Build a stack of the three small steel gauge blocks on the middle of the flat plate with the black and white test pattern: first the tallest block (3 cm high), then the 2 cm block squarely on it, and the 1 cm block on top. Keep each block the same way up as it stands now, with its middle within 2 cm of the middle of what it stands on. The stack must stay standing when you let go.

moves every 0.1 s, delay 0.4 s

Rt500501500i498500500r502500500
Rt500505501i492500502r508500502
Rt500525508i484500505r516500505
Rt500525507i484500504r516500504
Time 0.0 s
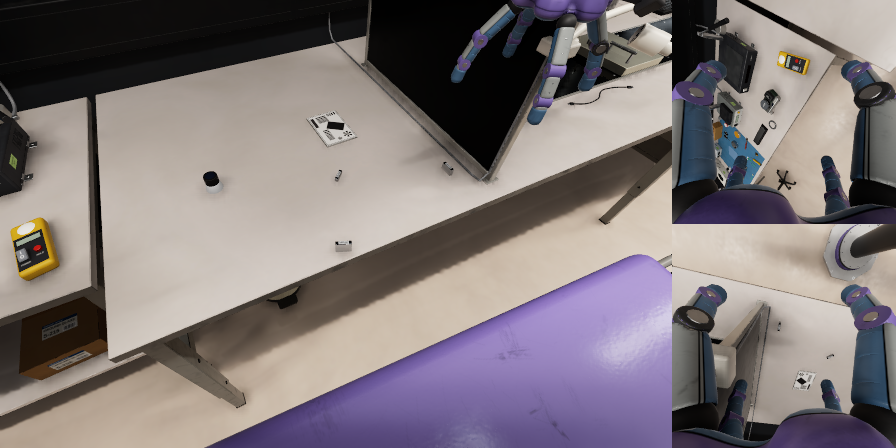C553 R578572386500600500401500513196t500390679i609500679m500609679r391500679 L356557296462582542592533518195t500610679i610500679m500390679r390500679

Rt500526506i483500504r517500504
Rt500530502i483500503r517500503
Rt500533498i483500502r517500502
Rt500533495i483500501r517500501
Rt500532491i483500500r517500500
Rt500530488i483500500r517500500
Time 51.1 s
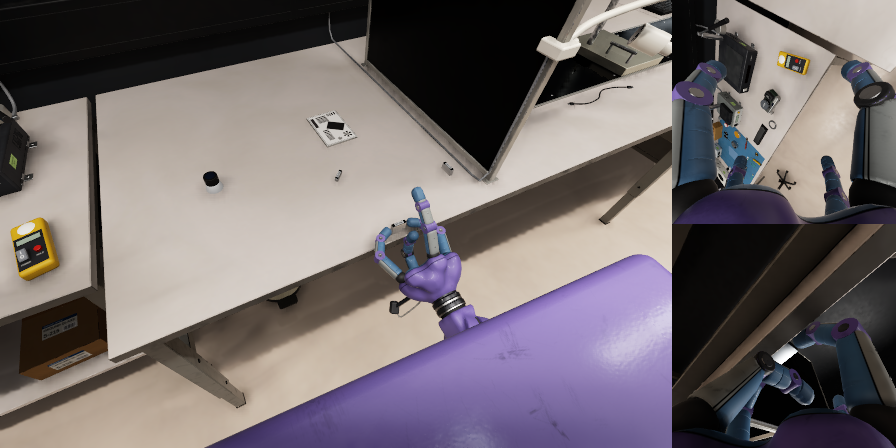C553 R530642357458489590505401490084t500535623i531500668m500638662r469500668 L356557296462582542592533518195t500610679i610500679m500390679r390500679

R501497498t500500502i502500502r498500502
R502491494t500500501
R504484494500501500500t500500499i502500502r498500502
R504477497500503500500i502500502r498500502
R503475502498505500500i502500502r498500502
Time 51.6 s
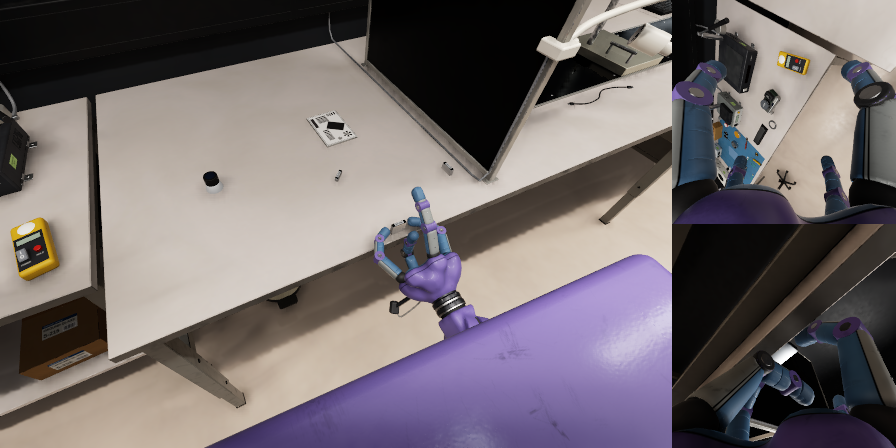C553 R531642357458489590505401490084t500535622i534500669m500638662r466500669 L356557296462582542592533518195t500610679i610500679m500390679r390500679

R503477505497506499500i502500502r498500502
R503479508497507499500t500500501i502500502r498500502
R502482509496508500500t500500502i502500502r498500502
R500484510496507500500i502500502r498500502
R498486511495505499500t500500499i502500502r498500502
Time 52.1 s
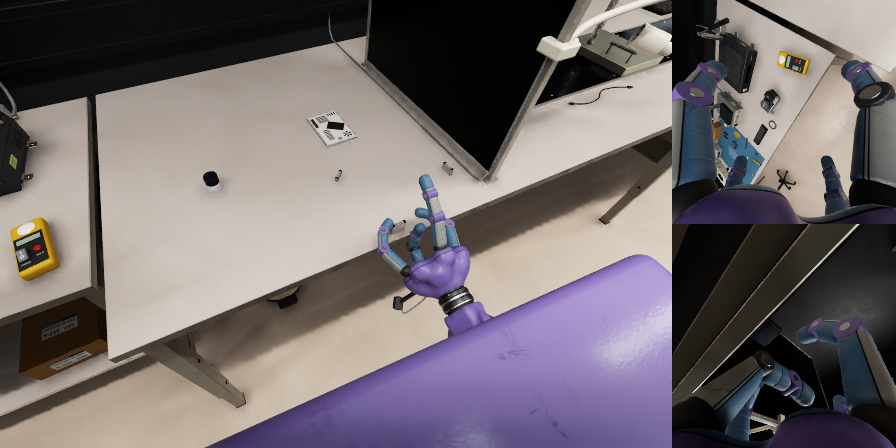C553 R532632356462491592504400492084t500535622i537500673m500638662r463500673 L356557296462582542592533518195t500610679i610500679m500390679r390500679

R495489513494504498500i502500502r498500502
R492491514494502498500i502500502r498500502
R489492515495501499500i502500502r497500502
R488494515495499498500t500500501i503500502r497500502
R485495513494497498500t500500502
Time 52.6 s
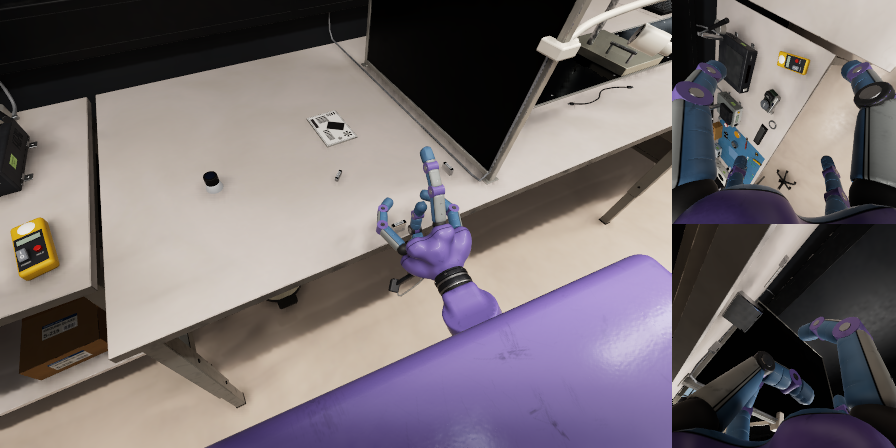C553 R533624361472499596502400499084t500535623i541500676m500638662r459500676 L356557296462582542592533518195t500610679i610500679m500390679r390500679

R482498512494495498500t500500501
R480501510493493498500t500500498
R479502508493492497500t500500498
R478503506493491497500
R477504504493491498500
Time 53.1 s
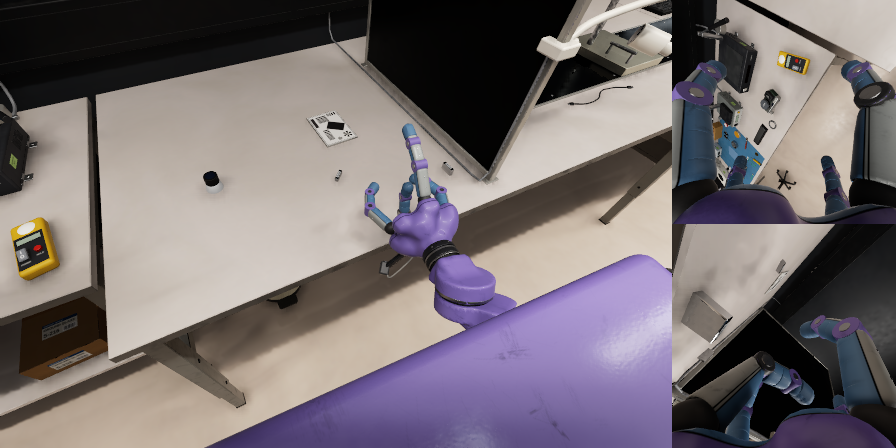C553 R526621368471509595498400509084t500535623i545500679m500638662r456500679 L356557296462582542592533518195t500610679i610500679m500390679r390500679

R477504502493490497500t500500501
R477504501493489497500t500500503
R476505500493488496500t500500501
R475506498492487496500t500500499
R475507497492485495500
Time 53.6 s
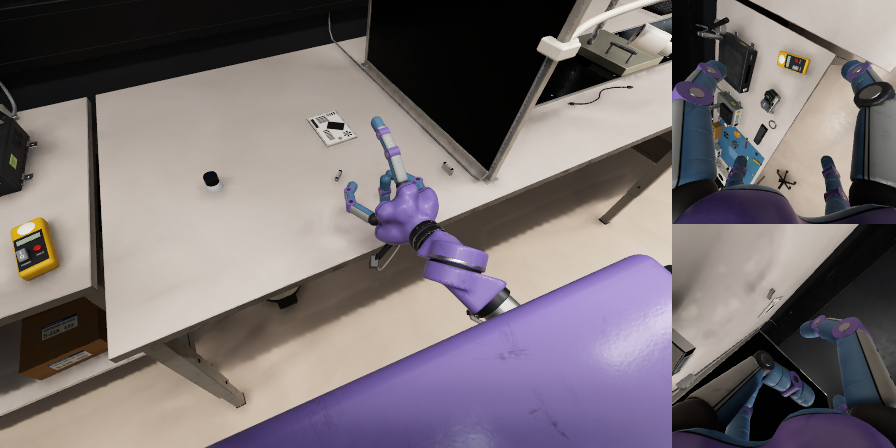C553 R516622372460520589493402519084t500535621i545500679m500638662r456500679 L356557296462582542592533518195t500610679i610500679m500390679r390500679

R475507496492483495500
R476507494493482494500
R478507494494481494500t500500501
R482507494494481494500t500500502
R486507495494481494500
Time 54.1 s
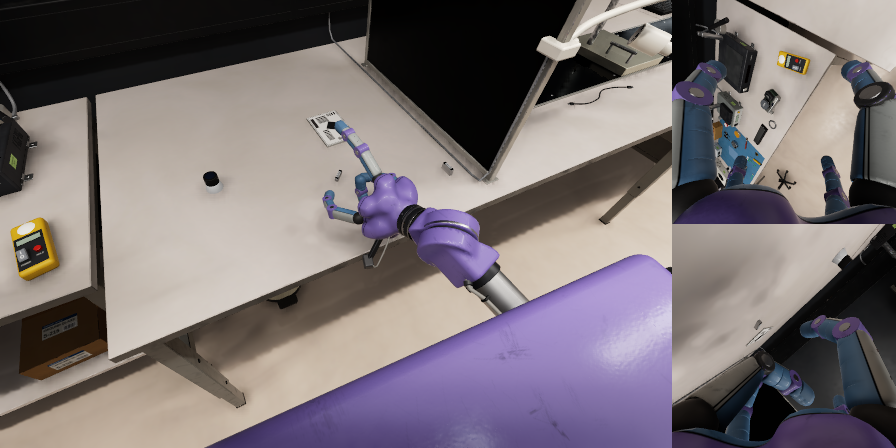C553 R501626371442535574479406529084t500535622i545500679m500638662r456500679 L356557296462582542592534518195t500610679i610500679m500390679r390500679

R491506496495480494500t500500499
R496506496496480494500
R501505496496481494500
R505503495497481494500
R510502495498480493500t500500501
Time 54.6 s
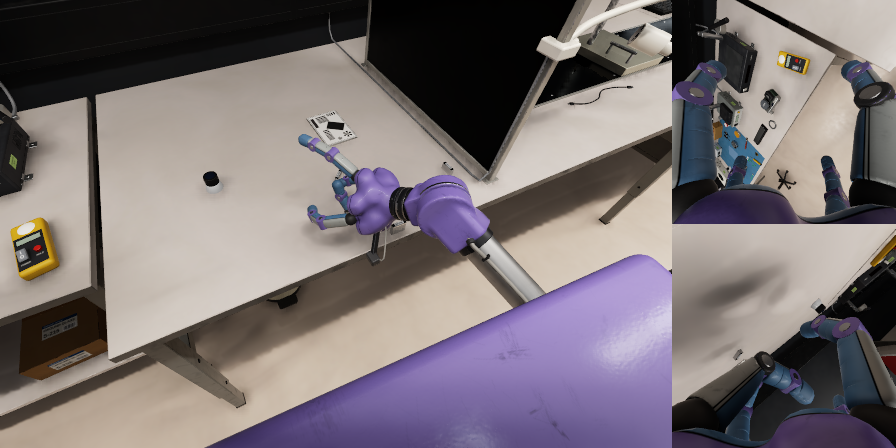C553 R491629367428547551462412528084t500535624i545500679m500638662r456500679 L356557296462582542592534518195t500610679i610500679m500390679r390500679

R516502494498481492500t500500502
R522501494498481492500
R527500494498482491500t500499498
R533500494499482490500
R538501493499482490500
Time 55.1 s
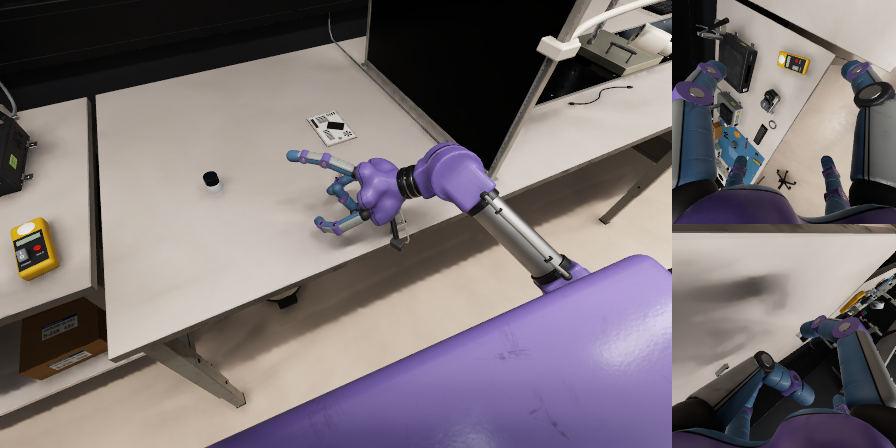C553 R492631363421558518443419514084t500535623i545500679m500638662r456500679 L356557296462582542592533518195t500610679i610500679m500390679r390500679

R542502494499482491500
R544502495499482491500t500500501
R542503496499483492500t500501502
R538504497499484495500
R530504499499486498500t500500499
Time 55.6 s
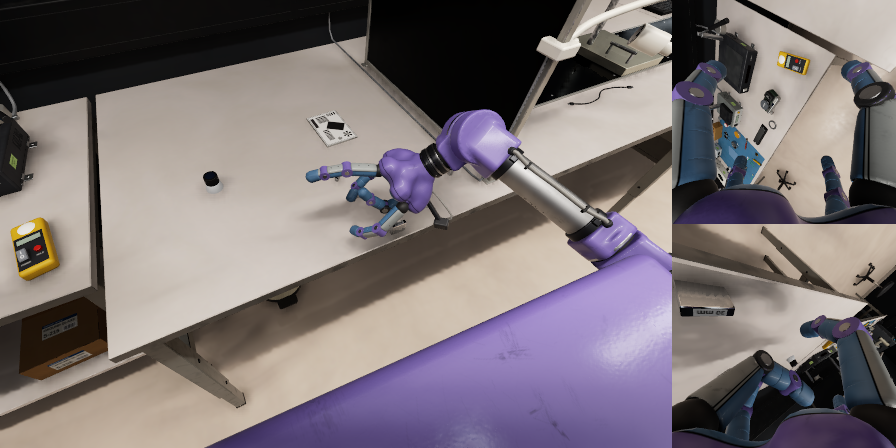C553 R508632358429570493430429494085t500534621i545500679m500638662r456500679 L356557296462582542593533518195t500610679i610500679m500390679r390500679

R521504499500489501500
R512503500501492502500
R507503500501494502500
R502502500501496502500t500500501
Rt500500503
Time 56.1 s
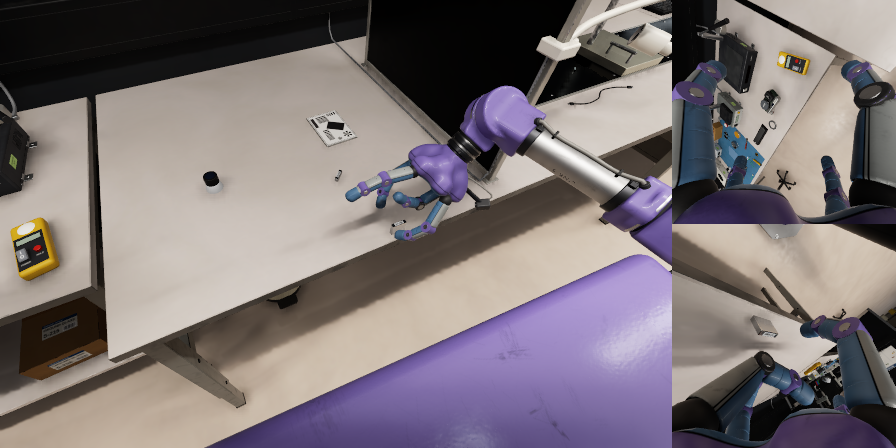C553 R526633356439575475429434476084t500535623i545500679m500638662r456500679 L356557296462582542593533518195t500610679i610500679m500390679r390500679

Rt500500501
Rt500500499
hold
hold
hold
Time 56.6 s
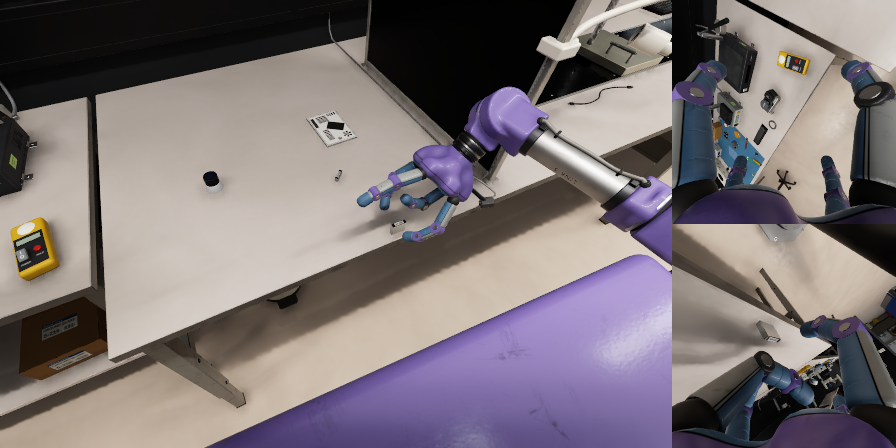C553 R529634356439573471434432468084t500534623i545500679m500638662r456500679 L356557296462582542592533518195t500610679i610500679m500390679r390500679

Rt500500501
Rt500500502
R500501500t500500501
R501506500t500500499
R502512501499501500500
R501516501
R501517500
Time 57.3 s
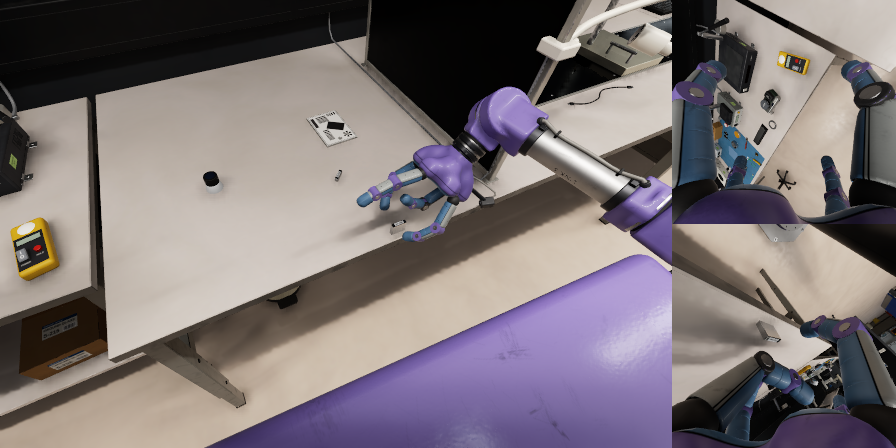C553 R529634356439574471434432468084t500534623i545500679m500638662r456500679 L356557296462582542592533518195t500610679i610500679m500390679r390500679

R501514500t500500501
R500510500500501500500t500500502
Rt500500501
R500501500t500500499
Rt500500498
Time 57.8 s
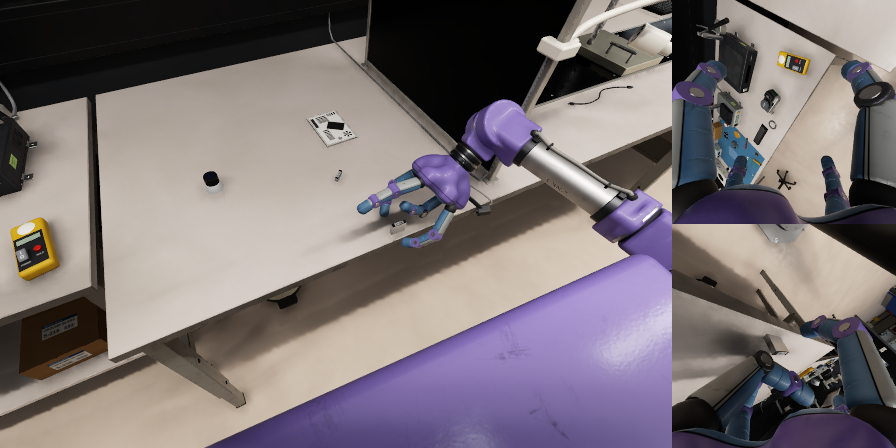C553 R529641356439573470434432469084t500534622i545500679m500638662r456500679 L356557296462582542592533518195t500610679i610500679m500390679r390500679

hold
hold
Rt500500501i496500501r504500501
Rt500500503
Rt500500501i491500497r509500497
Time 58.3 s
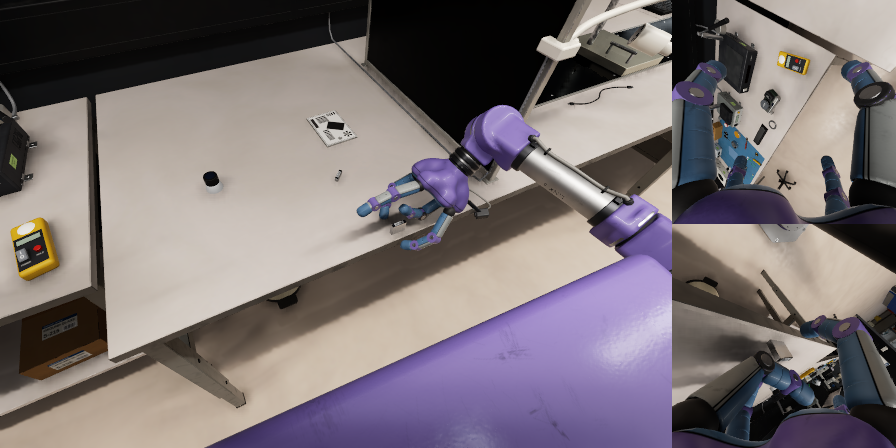C553 R529642356438573471434432470084t500535622i545500679m500638662r456500679 L356557296462582542592533518195t500610679i610500679m500390679r390500679

Rt500500499i491500497r509500497
Ri491500497r509500497
Ri491500497r509500497
Ri491500496r509500496
Rt500500501i491500496r509500496
Rt500500502i492500496r508500496
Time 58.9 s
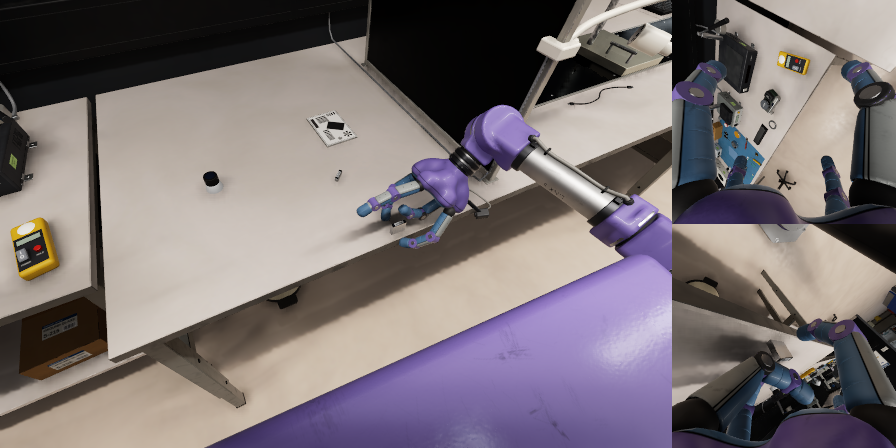C553 R529642356438573471434432470084t500535623i537500677m500638662r464500677 L356557296462582542592533518195t500610679i610500679m500390679r390500679

Rt500500501i492500496r508500496
Rt500500498i492500495r508500495
Rt500500498i492500495r508500495
Ri492500495r508500495
Ri492500495r508500495
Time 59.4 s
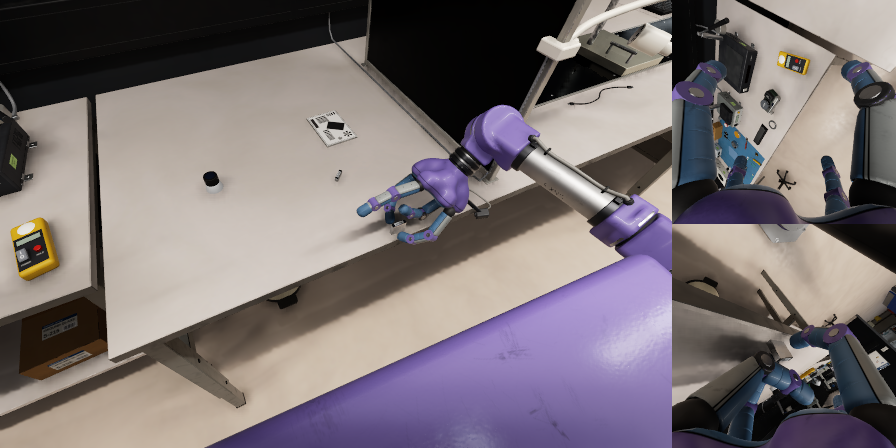C553 R529642356438573471434432470084t500535623i525500673m500638662r475500673 L356557296462582542592533518195t500610679i610500679m500390679r390500679

Rt500500501i493500494r507500494
Rt500500503i493500495r507500495
Rt500500501
Rt500500499
hold
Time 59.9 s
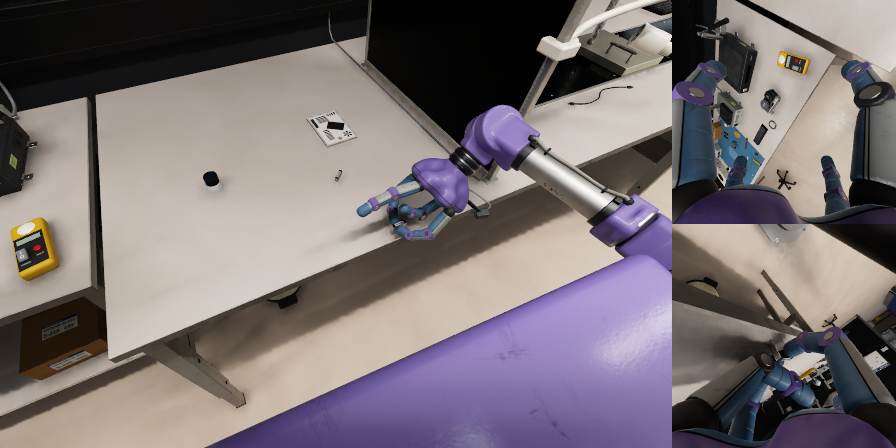C553 R529642356438573471434432470084t500535622i513500666m500638662r487500666 L356557296462582542592533518195t500610679i610500679m500390679r390500679

hold
R499491504
R496482509
R491477521500505500500
R487478533500510500500
R483482543500514500500
R480486547500517500500
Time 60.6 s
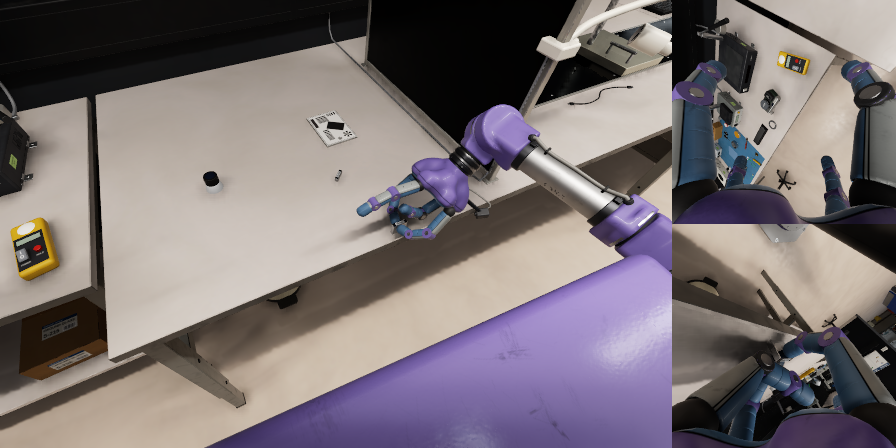C553 R529642356438573471434432470084t500535622i512500665m500638662r488500665 L356557296462582542592533518195t500610679i610500679m500390679r390500679

R478490550500519500500
R478493551501520500500
R478495552501520500500
R479497552501520500500
R478499552501520500500
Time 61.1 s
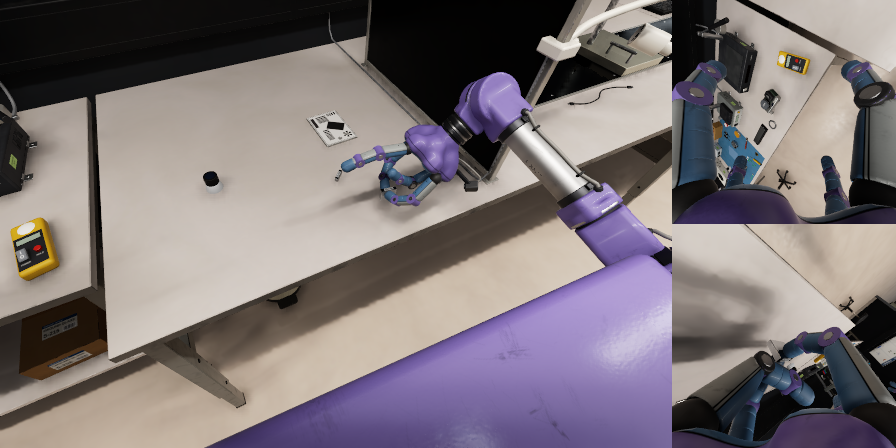C553 R523632372435573480430432480084t500535622i512500665m500638662r488500665 L356557296462582542592534518195t500610679i610500679m500390679r390500679

R478501552501519500500
R478502552502519500500
R478503552502518499500
R478505551502517499500
R478506551501517499500
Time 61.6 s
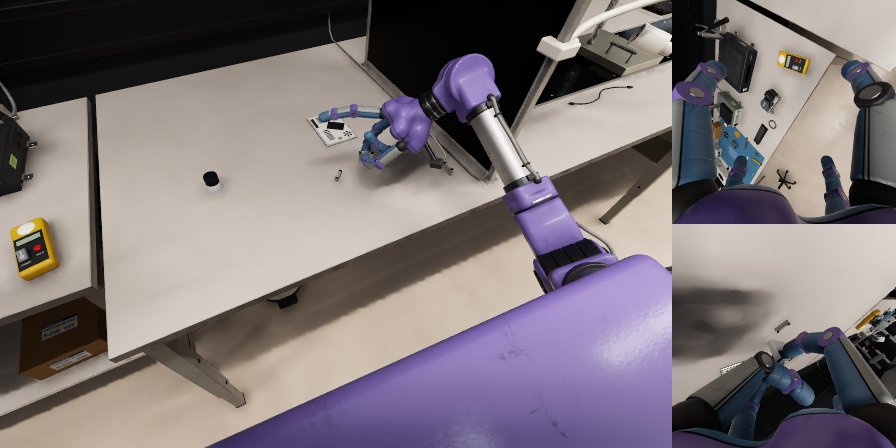C553 R511629402432573505428431508084t500535622i512500665m500638662r488500665 L356557295462582542592534518195t500610679i610500679m500390679r390500679

R479507551501516500500
R480508549502514500500
R483509543502511499500
R486510535502508499500
R490511526
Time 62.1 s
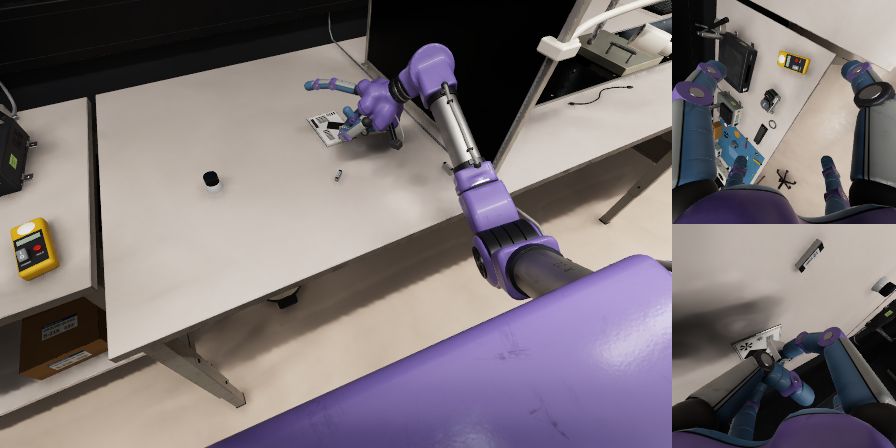C553 R500631430436573524433432529084t500535622i512500665m500638662r488500665 L356557295462582542592534518195t500610679i610500679m500390679r390500679

R493511518
R497507510
hold
hold
hold
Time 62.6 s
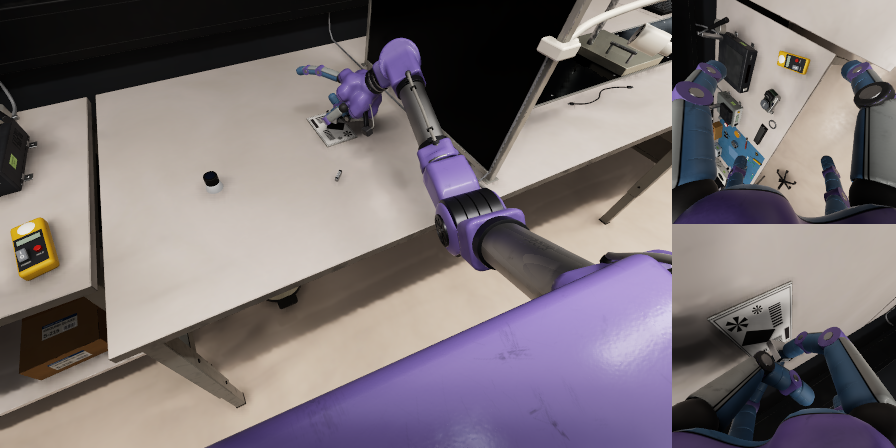C553 R492634450441573534438432539084t500535622i512500665m500638662r488500665 L356557296462582542592534518195t500610679i610500679m500390679r390500679

hold
R501501500
R502503499500500499500
R503505498499500499500
R502505498
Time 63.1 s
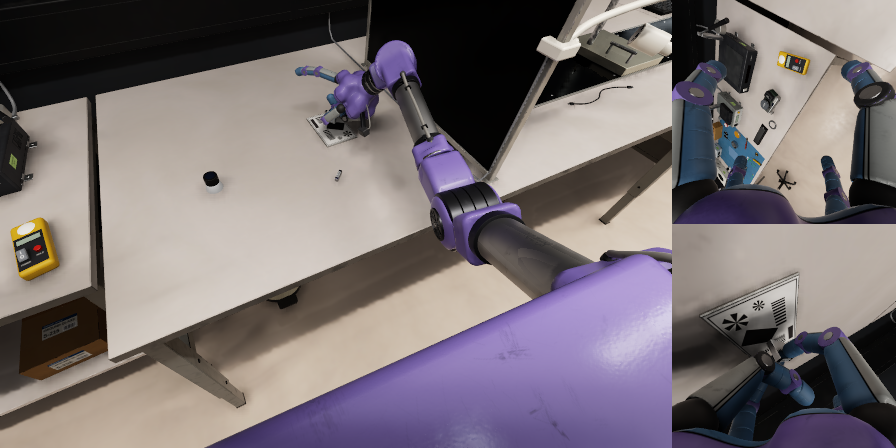C553 R490637453441573536438431538084t500535622i512500665m500638662r488500665 L356557296462582542592533518195t500610679i610500679m500390679r390500679

R501505498
R501505499
R501505499
R501506500
R500505500
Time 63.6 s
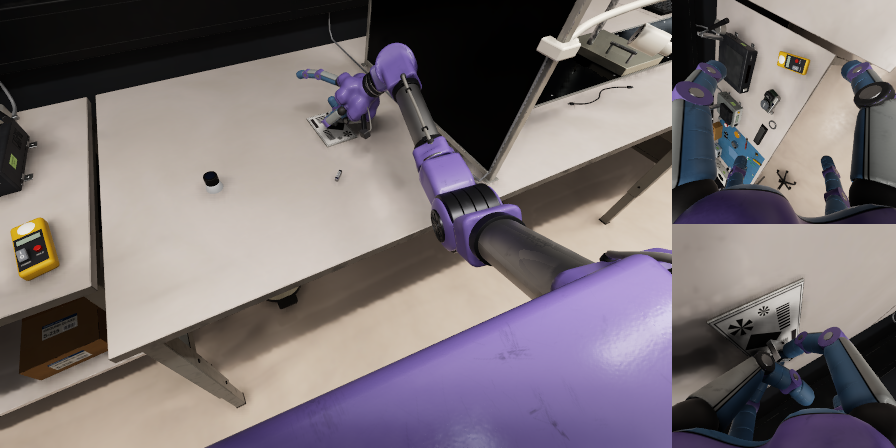C553 R491638453442574535438432539084t500535622i512500665m500638662r488500665 L356557296462582542592533518195t500610679i610500679m500390679r390500679

R500504500
R500503499
hold
R500503500
R500500500
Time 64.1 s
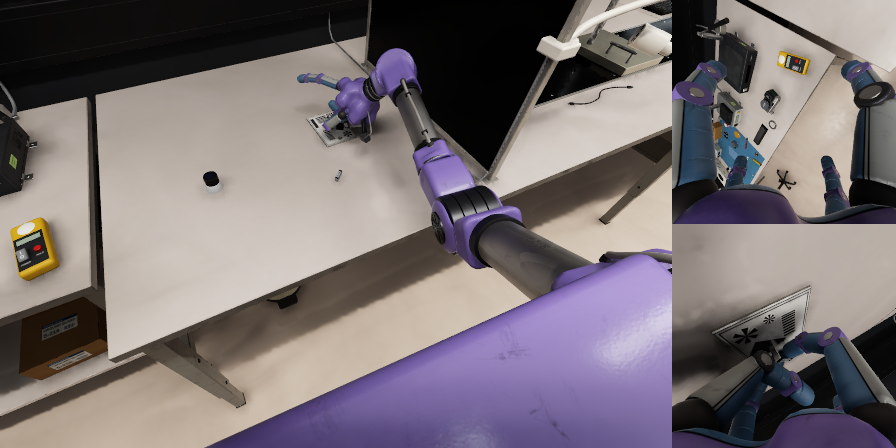C553 R492641452442574535438432539084t500535622i512500665m500638662r488500665 L356557296462582542592533518195t500610679i610500679m500390679r390500679

hold
hold
hold
hold
hold
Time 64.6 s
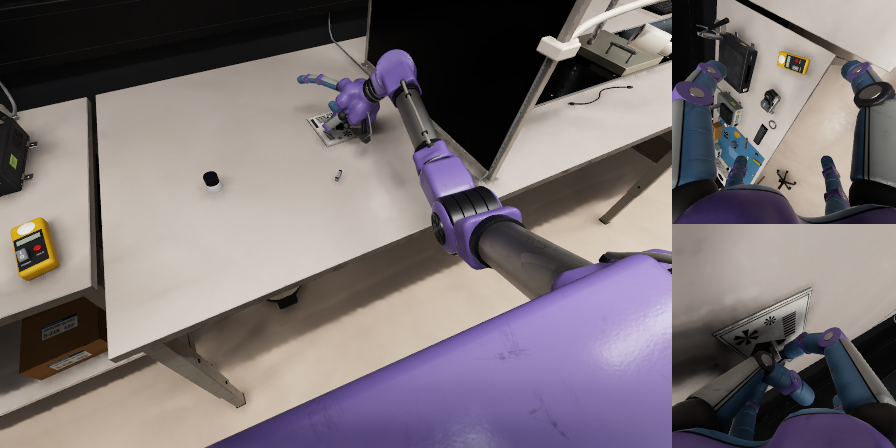C553 R492642452442574535438432539084t500535622i512500665m500638662r488500665 L356557296462582542592533518195t500610679i610500679m500390679r390500679

Ri507500500m500490508r493500500
Rm500485509
Rm500485509
Ri508500501m500485508r492500501
Ri513500507m500485507r487500507
Rt500500501i513500507m500484507r487500507
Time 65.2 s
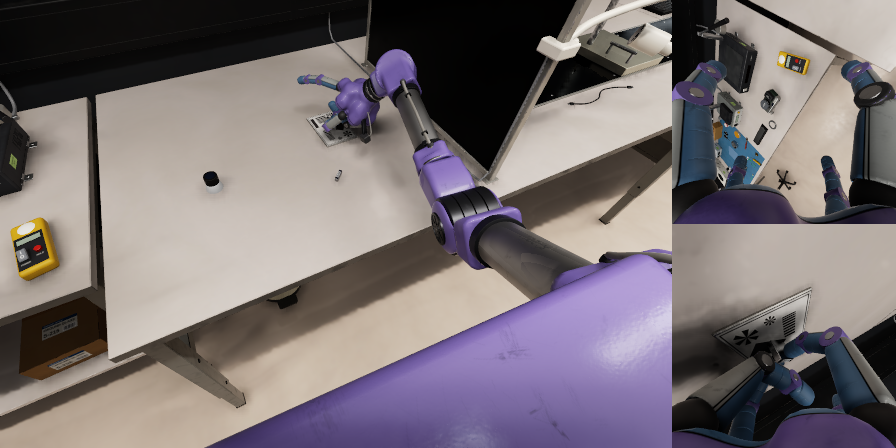C553 R492642452442574535438432539080t500535622i514500664m500634665r486500664 L356557296462582542592533518195t500610679i610500679m500390679r390500679

Rt500499500i513500507m500484506r487500507
Ri514500506m500484505r486500506
Rt500500499i514500505m500484504r486500505
Ri515500504m500484503r485500504
Ri515500504m500484503r485500504
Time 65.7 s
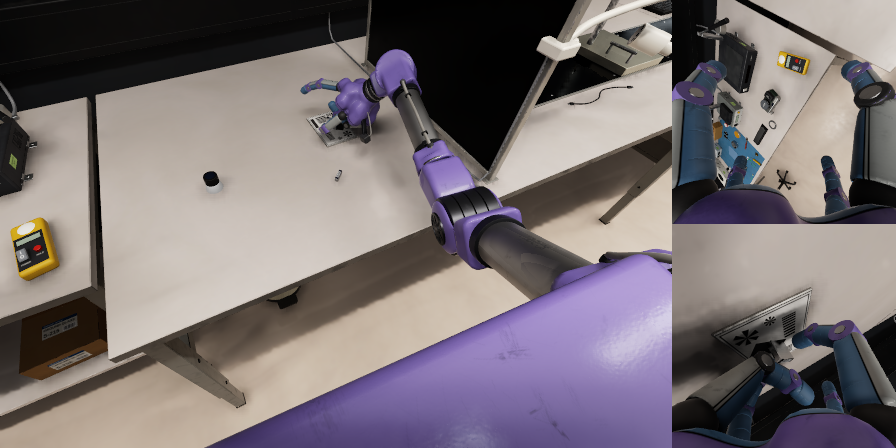C553 R492642452442574535438432539055t500535623i530500671m500609677r470500671 L356557296462582542592533518195t500610679i610500679m500390679r390500679

Ri515500503m500483502r485500503
Rt500500501i515500502m500483501r485500502
R502496499i509500501m500490500r491499501
R507489496500501500500t500500499i510500501m500490500r490498501
R514485492500505500500t500500499i509500501m500490500r490499501
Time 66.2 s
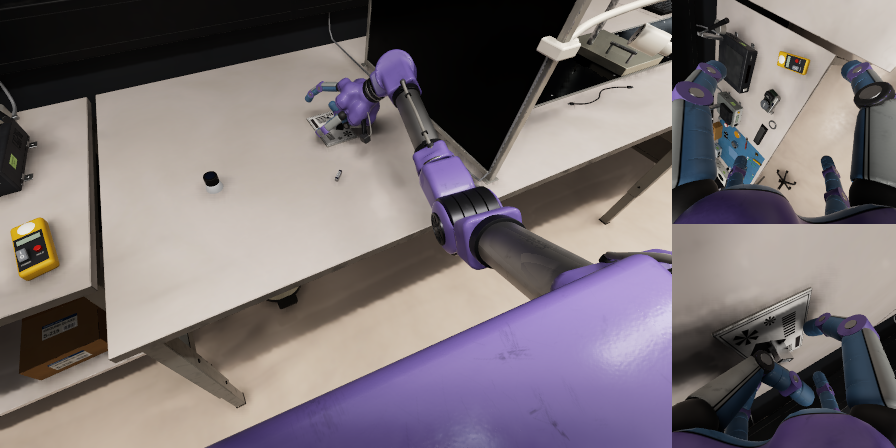C553 R492642452442574535438432539031t500535622i552500678m500585683r448500678 L356557296462582542592533518195t500610679i610500679m500390679r390500679

R519485488500511500500i508500500m500490499r491500500
R521489486500516500500i507500499m500490499r493501499
R520491486500518500500t500500501i506500499m500490499r494501499
R520494487501519500500t500500503i507500499m500490499r493500499
R519495487501519500500t500500501i506500499m500490498r494500499
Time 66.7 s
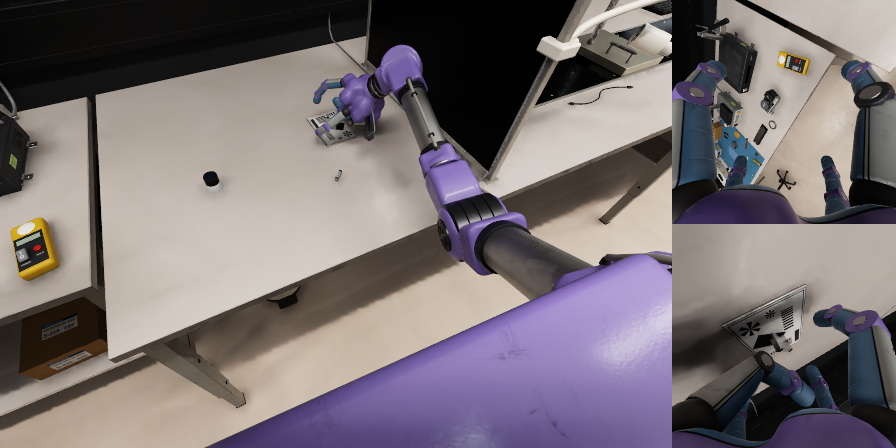C553 R496637450444574538440432542012t500535621i569500681m500566684r431499680 L356557296462582542593533518195t500610679i610500679m500390679r390500679

R519496487501519500500t500500499m500490498
R518496488500519500500m500492498
R518497488500520500500m500494498
R518497488501520499500m500496498
R518498488501520499500t500500501m500497499
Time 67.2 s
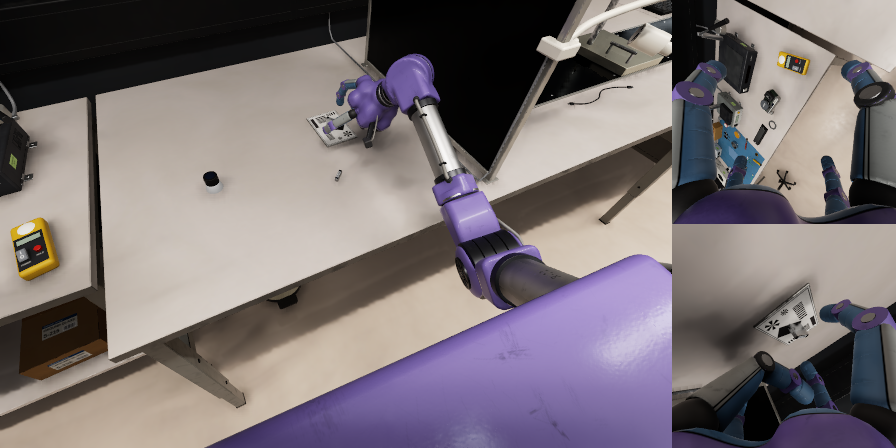C553 R507633443460573556457432559000t500535623i578500679m500551682r421500679 L356557296462582542593533518195t500610679i610500679m500390679r390500679

R519499488500520499500t500500502
R519499488500519500500
R519499488500519499500t500500499
R519499488501520499500
R519499488501520499500
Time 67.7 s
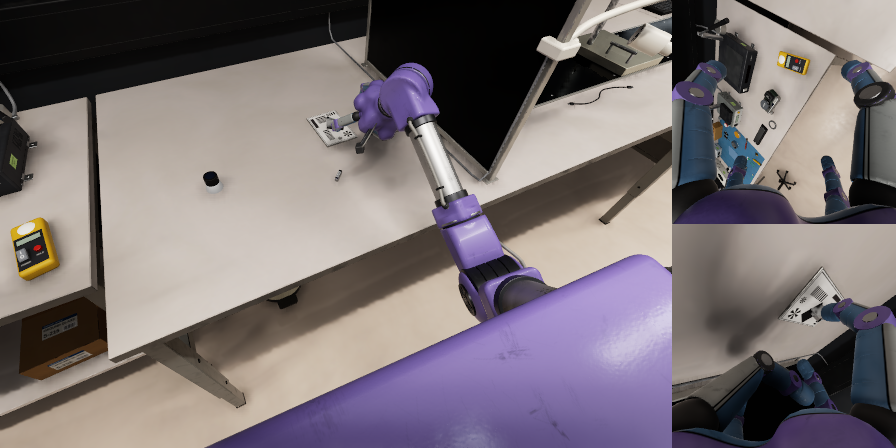C553 R516631438480572566478431569000t500535622i580500679m500543679r420500679 L356557296462582542593533518195t500610679i610500679m500390679r390500679

R519499488500520499500
R520499488500520499500t500500501
R520500488500520499500t500500502
R521500487500520499500t500500501
R520501487500520499500t500500499
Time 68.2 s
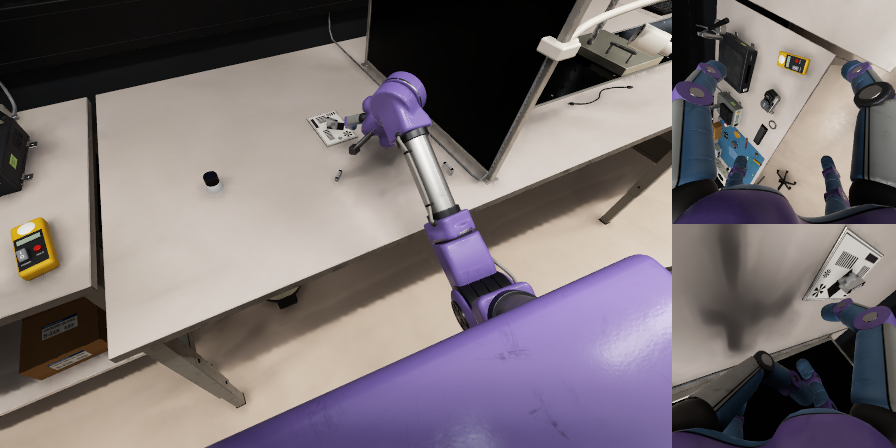C553 R527630431505571570503430571000t500535622i580500679m500542679r420500679 L356557296462582542592533518195t500610679i610500679m500390679r390500679

R521501487500520499500
R522501487500520499500
R523501487500520499500
R523502487500520499500t500500501
R524502487500520500500t500500502
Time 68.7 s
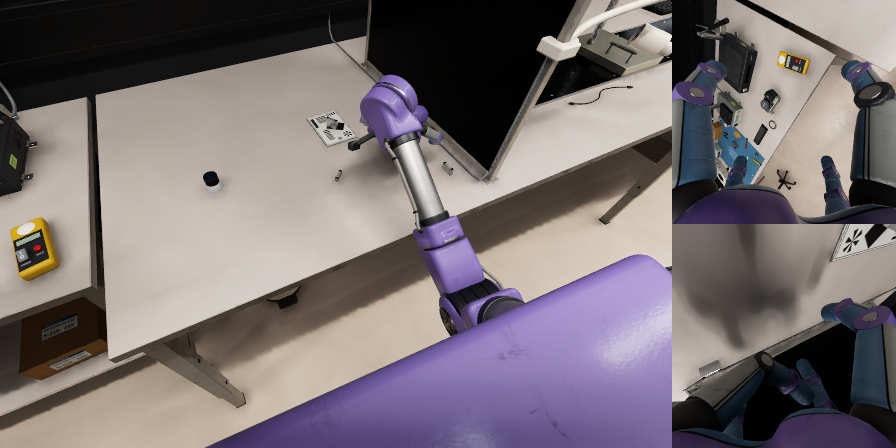C553 R539630424529571565528429565000t500535623i580500679m500542679r420500679 L356557296462582542592533518195t500610679i610500679m500390679r390500679

R526502486500520500500t500500501
R527502485500520499500t500500499
R527503485500518499500
R528504485500515499500
R525506486499511500500
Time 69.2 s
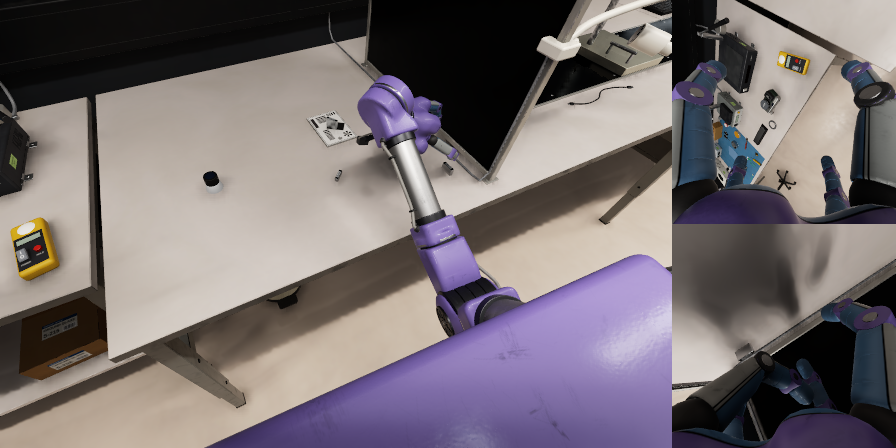C553 R554630416552570549551428548000t500535624i580500679m500542679r420500679 L356557296462582542592533518195t500610679i610500679m500390679r390500679

R520507489499506500500t500500501
R513506493t500500502
R506503496t500500501
R501501499t500500498
hold
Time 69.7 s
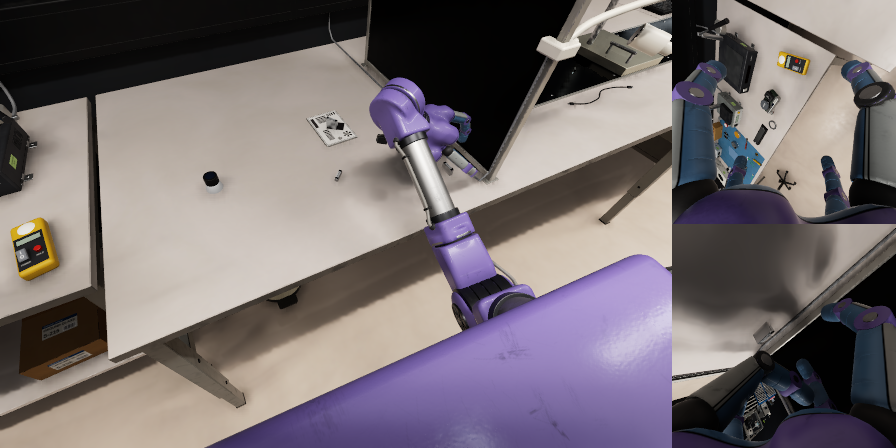C553 R567632408563569535561428533000t500535622i580500679m500542679r420500679 L356557296462582542593533518195t500610679i610500679m500390679r390500679

hold
hold
Rt500500501
Rt500500503
Rt500500502
Rt500499499i490500500r510500500
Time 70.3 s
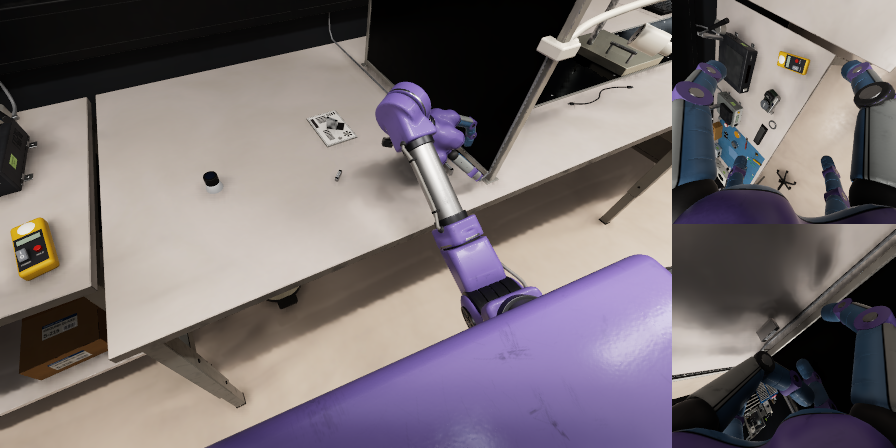C553 R570634406564569533561428532000t500535621i580500679m500542679r420500679 L356557296462582542592533518195t500610679i610500679m500390679r390500679

Ri494500501r506500501
Ri496500502r504500502
Ri490500500r509500500
Rt500500501
Rt500501502i490500499r510500499
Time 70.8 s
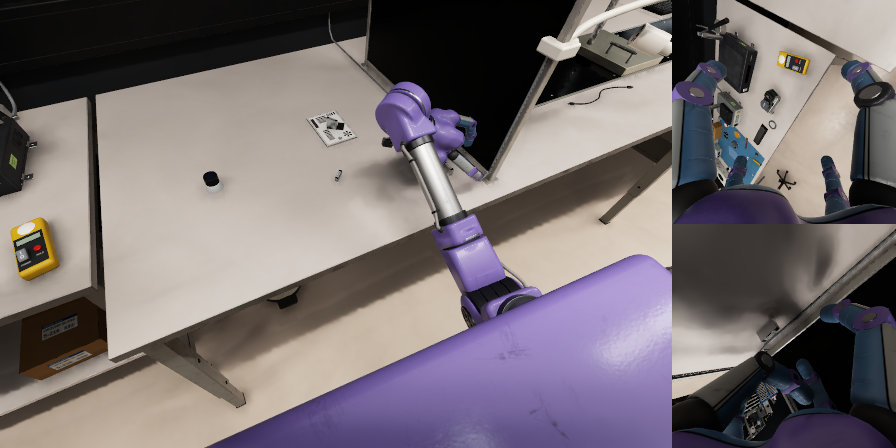C553 R570634406564569533561428533000t500534622i575500679m500542679r425500679 L356557296462582542592533518195t500610679i610500679m500390679r390500679

Ri491500499r509500499
Rt500500499i491500499r509500499
Ri491500499r509500499
Ri491500498r509500498
Ri491500498r509500498
